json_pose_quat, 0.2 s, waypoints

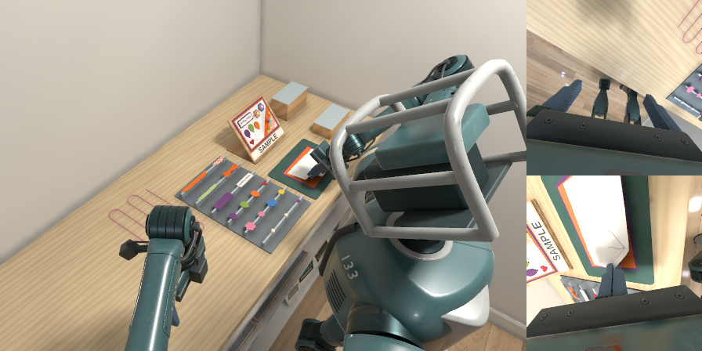R 252 -474 39, 47 -14 -87, -82 30 -49, 0. L 402 110 229, 0 0 -100, 0 -100 0, 110. Base. Camera 173 421 920, 18 -68 -71, -96 -29 2
{"right": {"position": [0.252, -0.474, 0.039], "rotation": [0.158, -0.559, 0.789, -0.199], "gripper": 0.000}, "left": {"position": [0.402, 0.110, 0.229], "rotation": [0.000, 1.000, 0.000, 0.000], "gripper": 0.110}, "base": [0.000, 0.000, 0.000]}

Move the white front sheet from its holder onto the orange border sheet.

{"right": {"position": [0.256, -0.477, 0.040], "rotation": [0.166, -0.565, 0.784, -0.195]}}
